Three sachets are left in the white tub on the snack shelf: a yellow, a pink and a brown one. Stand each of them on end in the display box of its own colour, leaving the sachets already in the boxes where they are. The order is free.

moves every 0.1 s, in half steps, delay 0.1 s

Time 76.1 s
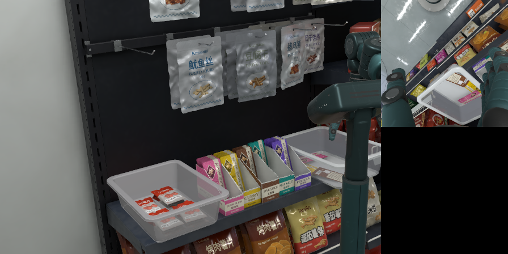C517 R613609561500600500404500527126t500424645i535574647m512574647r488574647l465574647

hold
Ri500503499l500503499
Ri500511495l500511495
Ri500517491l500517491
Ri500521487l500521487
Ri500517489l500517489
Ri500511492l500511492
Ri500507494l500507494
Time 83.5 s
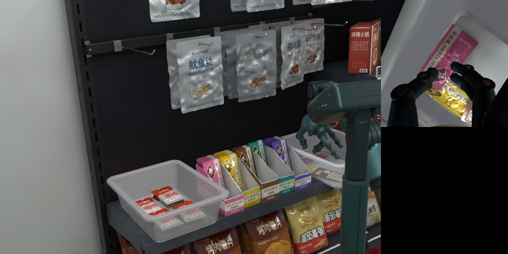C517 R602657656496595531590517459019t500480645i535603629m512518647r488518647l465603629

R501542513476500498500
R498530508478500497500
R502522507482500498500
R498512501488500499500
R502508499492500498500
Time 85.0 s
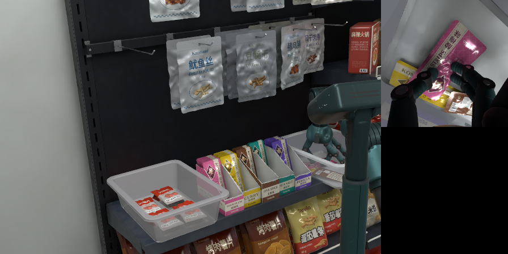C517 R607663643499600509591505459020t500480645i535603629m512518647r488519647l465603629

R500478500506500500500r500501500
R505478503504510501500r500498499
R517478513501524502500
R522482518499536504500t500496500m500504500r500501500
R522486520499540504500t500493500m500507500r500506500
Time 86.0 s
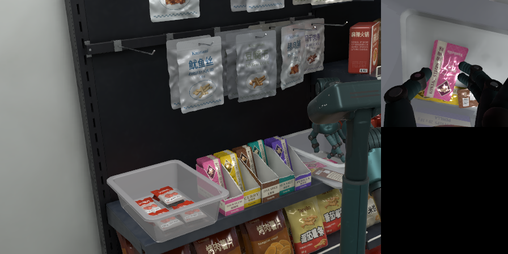C517 R614657649499600508561507421050t500466645i535603629m512534647r488534647l465603629

R515506508496528501500r500506500
R512504503498518500500
hold
hold
hold
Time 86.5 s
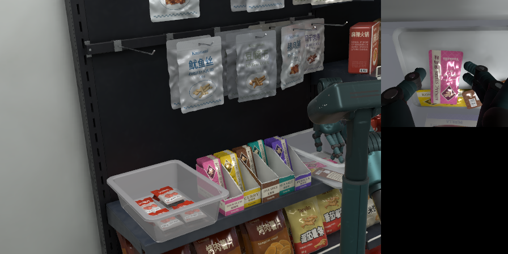C517 R617658650500600506549505413062t500459645i535603629m512539647r488539647l465603629

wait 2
R501514504496506501500
R500528506492512500500
R500534506492510500500
R501524502
R502516500
R500510500
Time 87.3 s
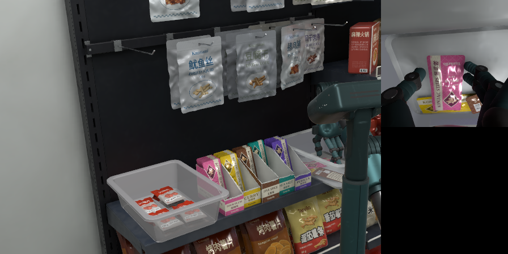C517 R617664651500600502544502410062t500459645i535603629m512539647r488539647l465603629

hold
hold
hold
Rt500503500m500496500r500496500
Rt500505500m500495500r500495500
Rm500495500r500495500
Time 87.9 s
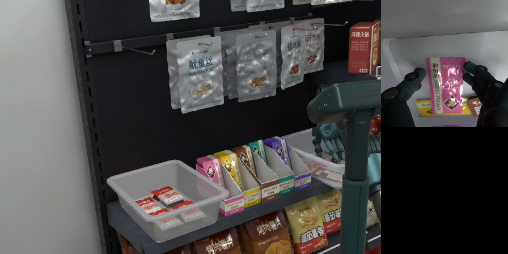C517 R617664651500600502544502410058t500460645i535603629m512537647r488537647l465603629

Rt500505500m500495500r500495500
Rt500505500m500495500r500495500
Rt500505500m500495500r500495500
Rt500506500m500495500r500494500
Rt500506500m500494500r500494500
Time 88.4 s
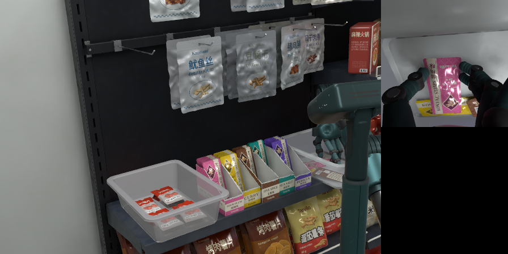C517 R617664651500600502544502410046t500466645i535603629m512530647r488531647l465603629

Rt500506500m500494500r500494500
Rt500506500m500494500r500494500
Rt500506500m500494500r500494500
Rt500506500m500494500r500494500
Rt500506499m500494499r500494499
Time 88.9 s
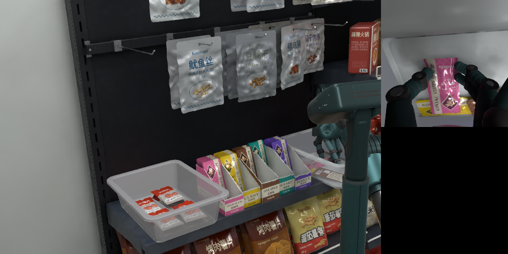C517 R617664651500600502544502410031t500473645i535603629m512522647r488523647l465603629

Rt500507499m500494499r500494499
Rm500494500r500494500
Rt500506500r500495500
Rt500506500m500495500r500495500
Rt500505500m500494500r500494500
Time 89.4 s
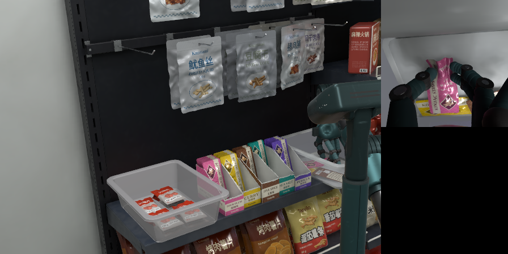C517 R617664651500600502545502410018t500479645i535603629m512515647r488516647l465603629

Rt500506500m500494500r500494500
Rt500506500m500494500r500494500
Rt500506499m500494499r500493499
Rt500506499m500494499r500493499
Rt500506500m500494500r500493500
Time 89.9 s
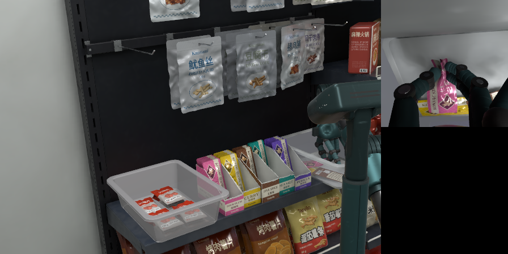C517 R617664651500600502544502410004t500485644i535603629m512507647r488509647l465603629

Rm500495500r500494500
Rt500505500m500494500r500493499
Rt500502499m500497499r500496498
Rt500506497i500499501m500495497r500494497l500499501
Rt500509496i500494505m500492496r500491496l500494505
Rt500511496m500490496r500490496
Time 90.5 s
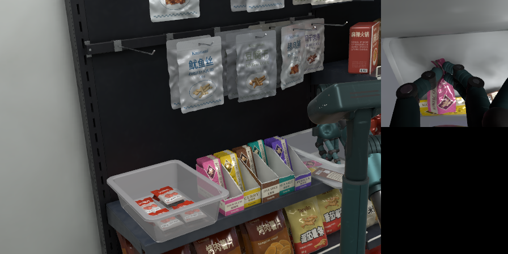C517 R617664651500600502544502410000t500487645i535601630m512504647r488505648l465601630

Rt500511496i500494505m500491496r500490496l500494505
Ri500494505l500494505
Ri500494505l500494505
R500500500i500493505l500493505
Ri500493504l500493504
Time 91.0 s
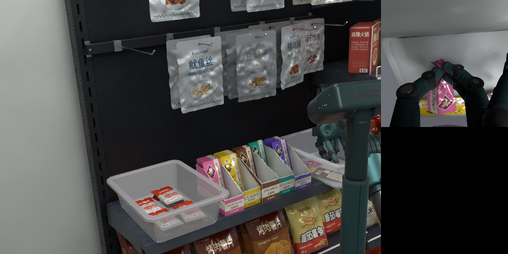C517 R617664651500600502544502410000t500487645i535592638m512504647r488505648l465592638

Ri500495503l500495503
R500498500i500494503l500494503
Ri500493504l500493504
hold
Ri500495503l500495503
hold
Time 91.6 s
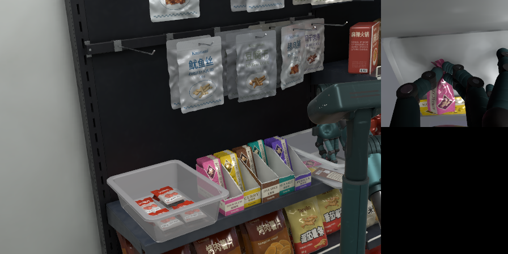C517 R617664651500600502544502410000t500487645i535582644m512504647r488505648l465582644

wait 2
Rl500500499
Ri500500499
hold
Rl500499501
Ri500499501l500498501
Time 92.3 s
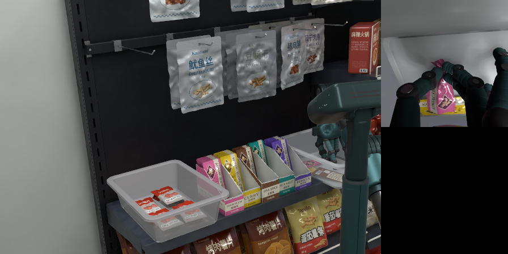C517 R617664651500600502544502410000t500487645i535579644m512504647r488505648l465579644

hold
Ri500498501
hold
hold
hold
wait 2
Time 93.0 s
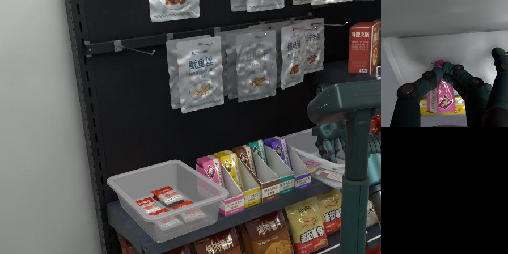C517 R617664651500600502544502410000t500488645i535577645m512504647r488505648l465577645

hold
hold
hold
hold
hold
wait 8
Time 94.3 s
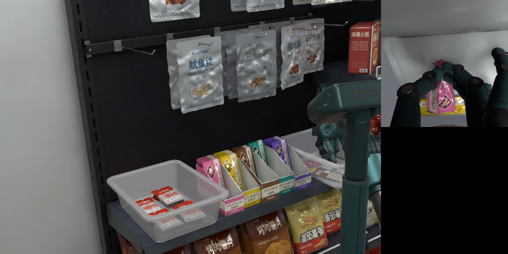C517 R617664651500600502544502410000t500489644i535577645m512504648r488505648l465577645

hold
hold
hold
hold
hold
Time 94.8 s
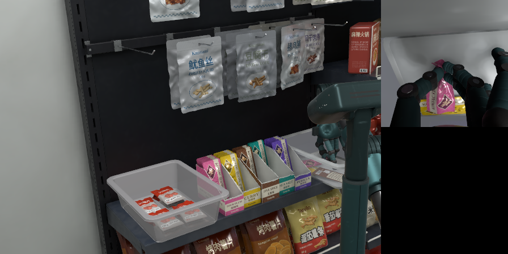C517 R617664651500600502544502410000t500489644i535577645m512504648r488505648l465577645

hold
hold
hold
hold
hold
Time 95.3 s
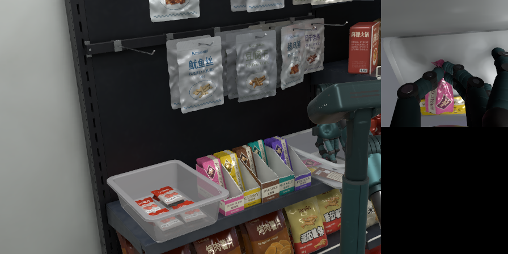C517 R617664651500600502544502410000t500489644i535577645m512504648r488506648l465577645

hold
hold
R500484498504500501500
R500468494510502500500
R499446489518500500500
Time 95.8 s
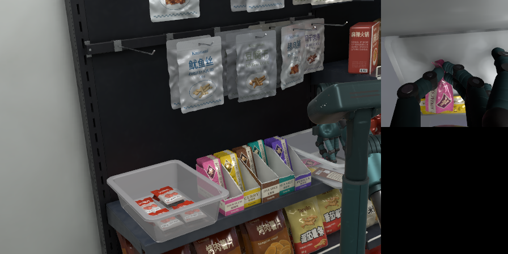C517 R617661650500600505544504410000t500490644i535577645m512504648r488506648l465577645

R498434485524498502500
R499420481531492501500
R499412479533486500500
R501414480532478496500
R499424481529472493500
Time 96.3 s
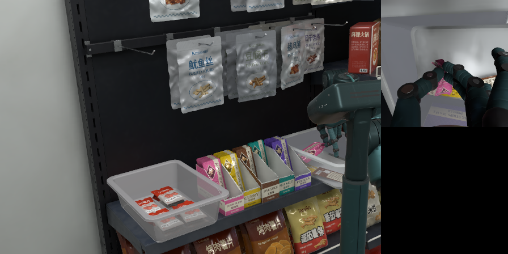C517 R617643647499596528552525418000t500490644i535577645m512504648r488506648l465577645

R497434479527470490500
R498438477527472490500
R491438469530472489500
R486436464532474489500
R479434453532474489500
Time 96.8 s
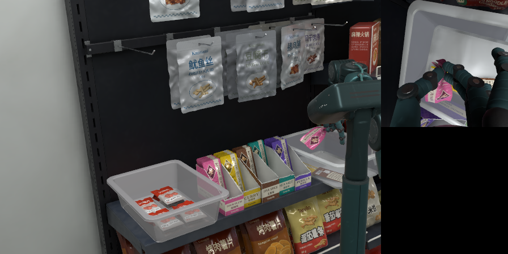C517 R615627640497586550572537441000t500490644i535577645m512504648r488506648l465577645

R472438448532476489500
R463442441532476489500
R458448438530474489500
R456456437530474489500
R451462438530474489500
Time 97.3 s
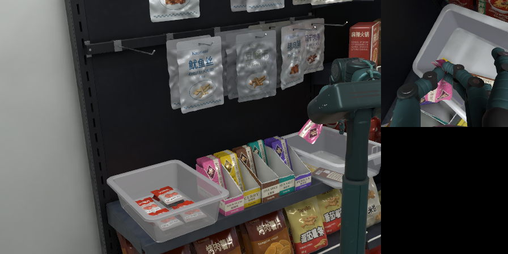C517 R606613627492571570586541468000t500490644i535577645m512504648r488506648l465577645

R449472442528474486500
R445484449526472486500
R441500463525470483500
R437512478523470483500
R430520491519470482500
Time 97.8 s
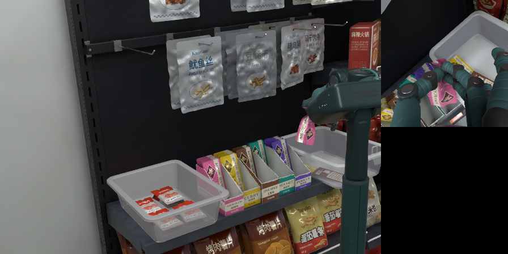C517 R592610617482556581594533498000t500490644i535577645m512504647r488505648l465577645

R425522494517468482500
R420522490516466483500
R415522485518464484500
R410518480518464486500
R408514473517464488500
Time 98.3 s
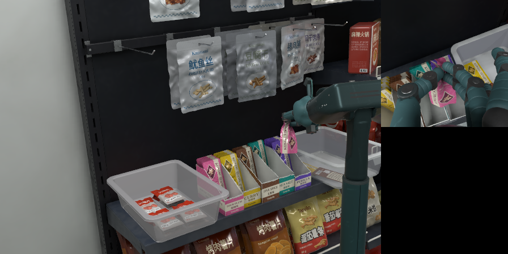C517 R572615614466547582594517529000t500489644i535577645m512504647r488504648l465577645

R405512466517464490500
R407512460515464491500
R404508455514462493500
R405506452516462494500
R403504443516460496500
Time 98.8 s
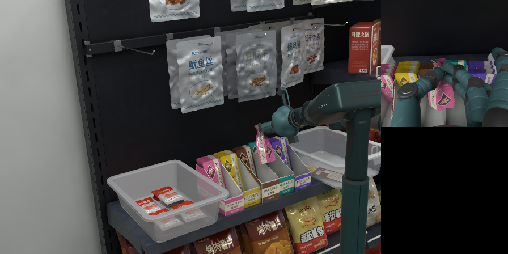C517 R548617604446540574582504558000t500489644i535577645m512505648r488504648l465577645

R404502437516460496500
R405502433515460498500
R409498428515460498500
R414498425515460499500
R416494422513462499500
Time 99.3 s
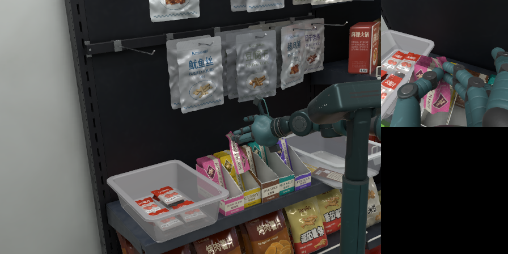C517 R524617587425533557558492581000t500489645i535577645m512505648r488504648l465577645

R434496434511468499500
R451494447508476500500
R476498471504486501500
R490500489
hold
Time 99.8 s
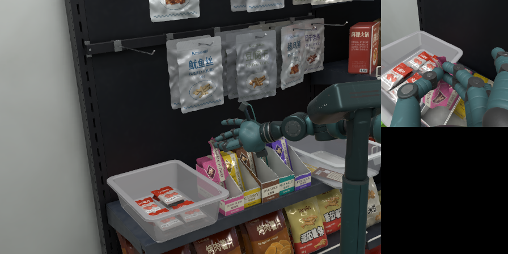C517 R514616576416530545543487589000t500489645i535577645m512505648r488504647l465577645

hold
hold
R500500500
hold
hold
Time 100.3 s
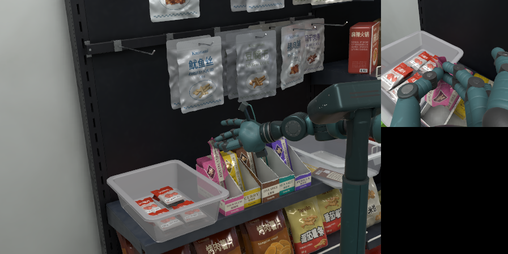C517 R514616576416530545543487589000t500489645i535577645m512505647r488503647l465577645

hold
hold
hold
hold
hold
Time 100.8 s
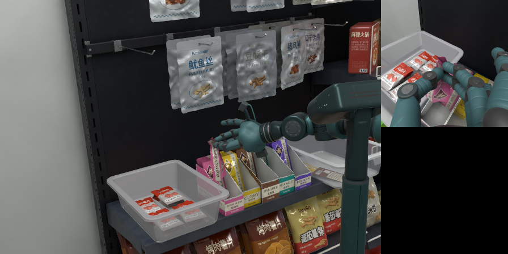C517 R514616576416530545543487589000t500489645i535577645m512504647r488503647l465577645

hold
hold
hold
hold
hold
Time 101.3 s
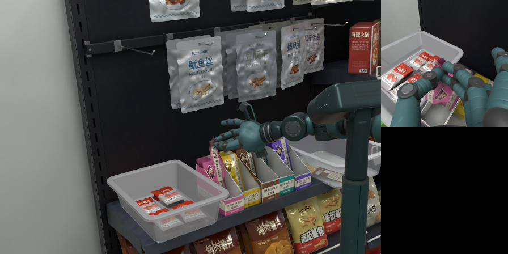C517 R514616576416530545543487589000t500489645i535577645m512505648r488499645l465577645

hold
hold
hold
hold
hold
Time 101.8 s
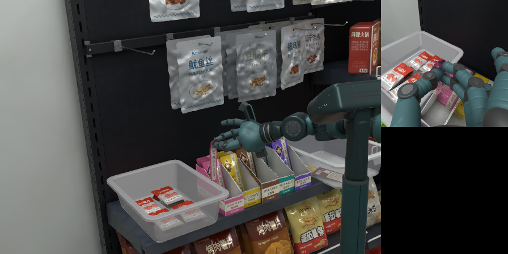C517 R514616576416530545543487589000t500489645i535577645m512505648r488499645l465577645

hold
hold
hold
hold
hold
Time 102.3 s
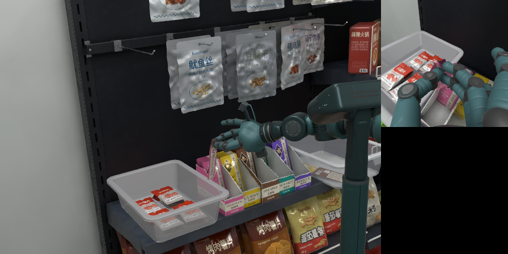C517 R514616576416530545543487589000t500489644i535577645m512505648r488499645l465577645

hold
hold
hold
hold
hold
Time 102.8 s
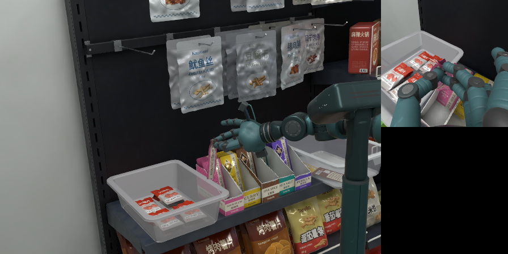C517 R514616576416530545543487589000t500490644i535577645m512505648r488498645l465577645

hold
hold
Rm500489495
hold
hold
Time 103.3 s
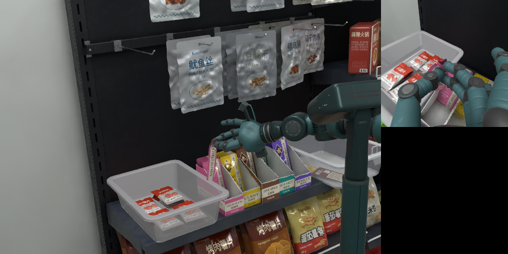C517 R514616576416530545543487589000t500491644i535577645m512506648r488499645l465577645

hold
hold
hold
hold
hold
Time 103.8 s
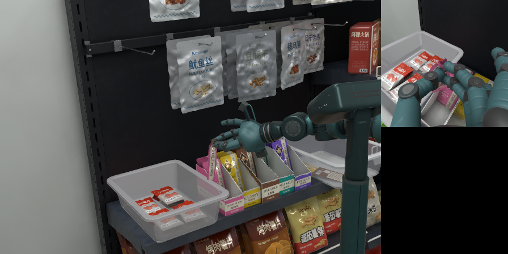C517 R514616576416530545543487589000t500491644i535577645m512506648r488498645l465577645

hold
hold
hold
hold
hold
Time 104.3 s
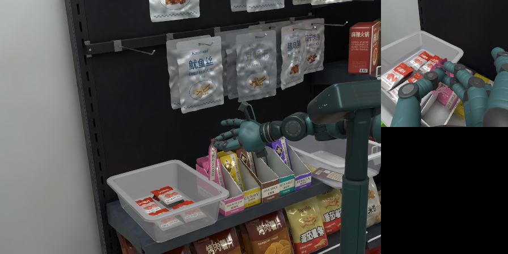C517 R514616576416530545543487589000t500491644i535577645m512506648r488498645l465577645

hold
hold
hold
hold
hold
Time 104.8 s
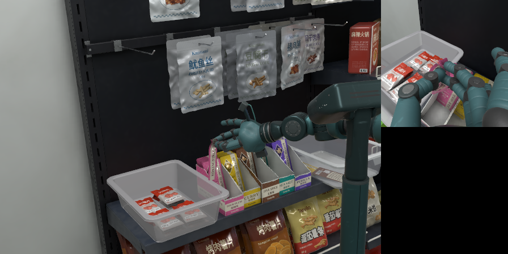C517 R514616576416530545543487589000t500492643i535577645m512507649r488499645l465577645

hold
hold
hold
hold
hold
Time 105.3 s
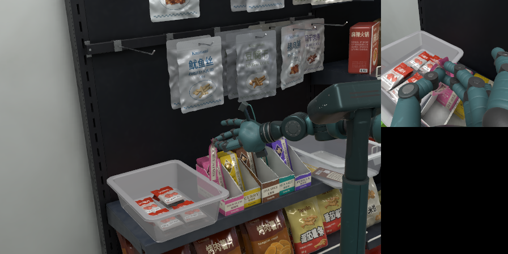C517 R514616576416530545543487589000t500492643i535577645m512507649r488499645l465577645

hold
hold
hold
hold
hold
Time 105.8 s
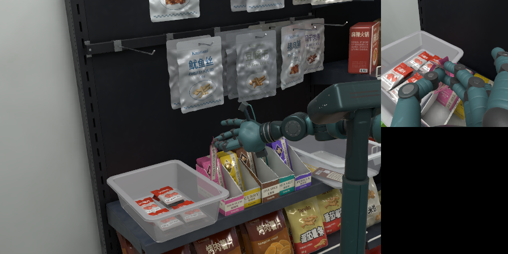C517 R514616576416530545543487589000t500492643i535577645m512507649r488499645l465577645

hold
hold
hold
hold
hold
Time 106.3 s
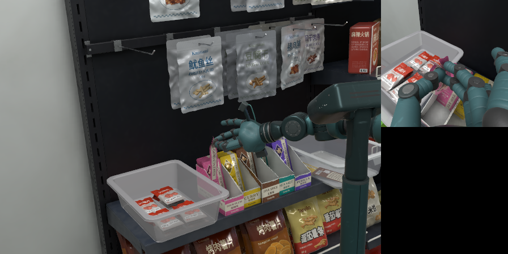C517 R514616576416530545543487589000t500492643i535577645m512506649r488499645l465577645

hold
hold
hold
hold
hold
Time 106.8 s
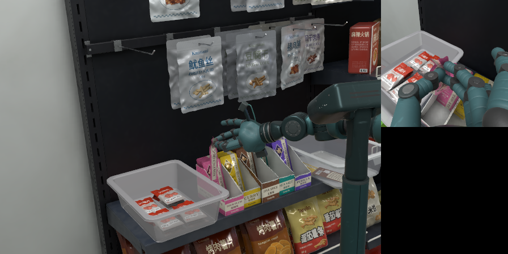C517 R514616576416530545543487589000t500492643i535577645m512506649r488499646l465577645

hold
hold
hold
hold
hold
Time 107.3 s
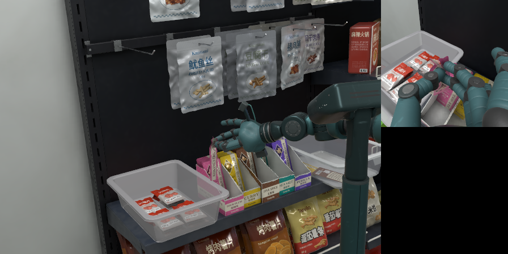C517 R514616576416530545543487589000t500492644i535577645m512506649r488499646l465577645

hold
hold
hold
hold
hold
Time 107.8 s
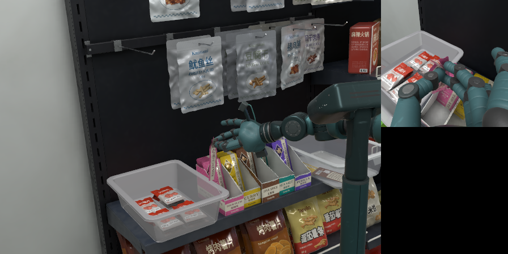C517 R514616576416530545543487589000t500492643i535577645m512507649r488499646l465577645

hold
hold
hold
hold
hold
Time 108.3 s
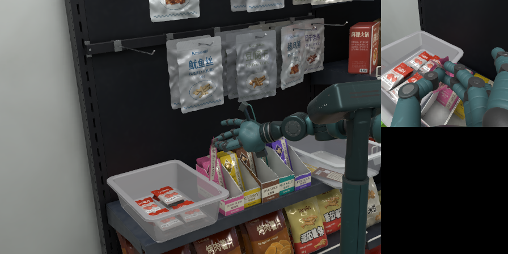C517 R514616576416530545543487589000t500492643i535577645m512507649r488499646l465577645

hold
hold
hold
hold
hold
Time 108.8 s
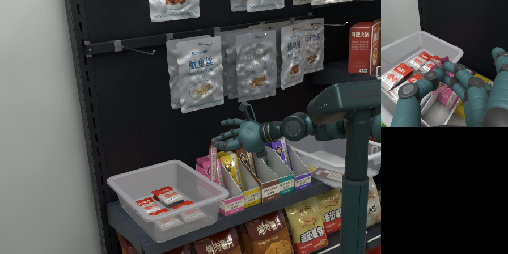C517 R514616576416530545543487589000t500492643i535577645m512506649r488499646l465577645

hold
hold
hold
hold
hold
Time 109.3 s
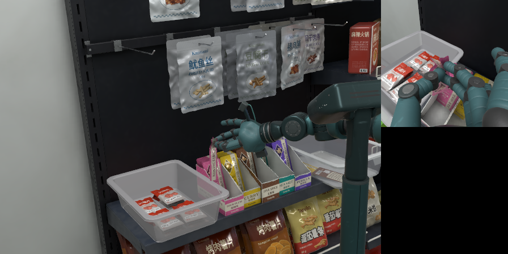C517 R514616576416530545543487589000t500492644i535577645m512506649r488499646l465577645

hold
hold
hold
hold
hold
